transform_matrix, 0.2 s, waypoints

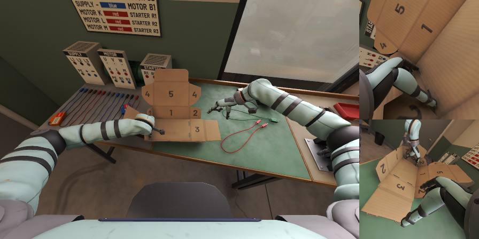R 484 -196 950, -10 14 -98, 30 95 11, 61, tips 13 -11 103, 13 89 104, 5 36 63. L 461 157 863, 0 14 -99, -100 -2 0, 59, tips 13 11 103, 13 -85 105, 5 -37 63. Base. Head 0 50. Camera 101 -1 1431, 59 0 -81, 0 -100 0
right matrix: -0.950 0.295 -0.104 0.484 0.280 0.950 0.141 -0.196 0.140 0.105 -0.984 0.950; gripper: 0.061; thumb: 0.013 -0.011 0.103; index: 0.013 0.089 0.104; middle: 0.005 0.036 0.063
left matrix: 0.023 -1.000 0.000 0.461 -0.990 -0.023 0.138 0.157 -0.138 -0.003 -0.990 0.863; gripper: 0.059; thumb: 0.013 0.011 0.103; index: 0.013 -0.085 0.105; middle: 0.005 -0.037 0.063
base: 0.000 0.000 0.000
head: 0.001 0.874

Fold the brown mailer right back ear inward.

right matrix: -0.950 0.295 -0.104 0.484 0.280 0.949 0.142 -0.196 0.140 0.106 -0.984 0.950; gripper: 0.060; thumb: 0.013 -0.011 0.104; middle: 0.005 0.037 0.064
left matrix: 0.022 -1.000 0.000 0.461 -0.990 -0.022 0.138 0.157 -0.138 -0.003 -0.990 0.863; gripper: 0.061; thumb: 0.013 0.011 0.104; index: 0.013 -0.089 0.104
